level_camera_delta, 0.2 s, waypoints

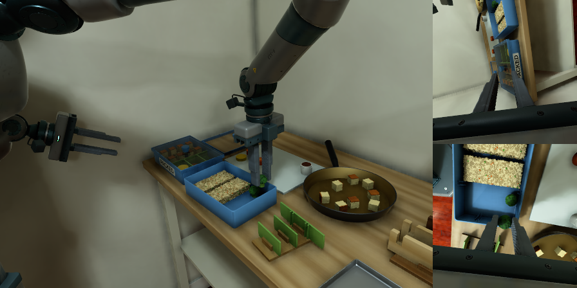R 80 426 709, 0 100 0, 79 0 61, 30. L -338 355 840, 82 44 37, -39 89 -22, 30. Base. Camera 512, -4 41 91, 100 9 0

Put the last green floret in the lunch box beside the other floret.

R500545500500500500498 L499500500 B500500501
